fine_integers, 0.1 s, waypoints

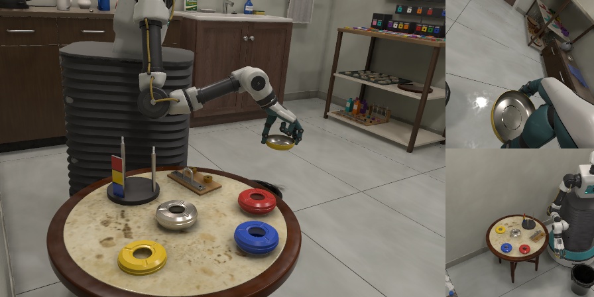R 501 -296 592, 1 0 -100, 100 9 1, 91, tips 15 -6 124, 24 100 126, 7 99 126, -10 43 56, -22 42 50. Base. Camera 213 -1452 1030, 8 92 -38, 100 -6 6
50087,-29601,59169,21169,23134,162,9054,1452,-638,12389,2352,9958,12556,656,9874,12558,-1047,4296,5568,-2213,4198,5049,0,0,0

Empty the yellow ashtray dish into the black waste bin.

50108,-29629,59263,21167,23130,171,7602,1495,1651,12595,2307,8510,12822,651,8952,12540,-1022,4237,5583,-2157,4155,5064,7,-4,-2665
